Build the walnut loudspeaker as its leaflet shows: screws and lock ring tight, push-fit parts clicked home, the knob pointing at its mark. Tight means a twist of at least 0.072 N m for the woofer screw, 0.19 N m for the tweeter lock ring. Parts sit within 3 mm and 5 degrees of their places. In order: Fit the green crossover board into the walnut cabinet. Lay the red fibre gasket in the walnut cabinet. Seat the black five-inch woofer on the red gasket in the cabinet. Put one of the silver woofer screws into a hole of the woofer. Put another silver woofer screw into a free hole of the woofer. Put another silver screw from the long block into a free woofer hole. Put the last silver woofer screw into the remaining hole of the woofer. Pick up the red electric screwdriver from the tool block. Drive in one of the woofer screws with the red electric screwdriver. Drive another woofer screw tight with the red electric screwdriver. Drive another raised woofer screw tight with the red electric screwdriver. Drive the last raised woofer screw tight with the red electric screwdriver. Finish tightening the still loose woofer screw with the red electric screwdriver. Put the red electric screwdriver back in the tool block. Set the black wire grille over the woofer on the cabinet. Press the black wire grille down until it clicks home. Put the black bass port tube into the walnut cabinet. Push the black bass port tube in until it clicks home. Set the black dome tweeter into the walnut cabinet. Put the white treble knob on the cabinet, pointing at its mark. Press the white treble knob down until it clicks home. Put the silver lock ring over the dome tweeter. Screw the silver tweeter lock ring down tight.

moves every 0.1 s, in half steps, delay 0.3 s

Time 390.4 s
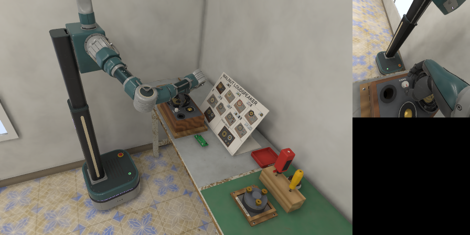C537 R509685521499600501408499539030t515524624i524569626m506569625r490540566l479540559e473638464

hold
hold
Rt504502501i500504500m500501501
Rt528515498i501518500m501514504r500499505l500499501
Rt548535485i502546492m500541502r499509534l499500516
Rt548553468i503562478m499561492r495551554l492520540
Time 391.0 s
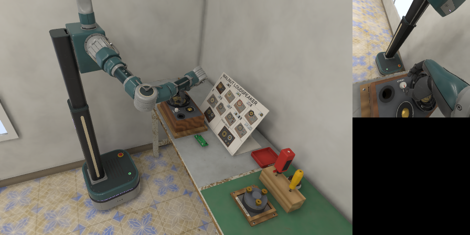C537 R510682521499600500408499539030t515524624i524569626m506569625r490540566l479540559e473637464

Rt522560456i501550476m498567475r493595532l484562538
Rt495549462i500525483r494596498l480578513
Rt487529477i500509492m499521483r497559477l484561489
Rt494510492i499500501m499504496r499520484l494527485
Rt497494506i494479516m499479514r500496503l498506495
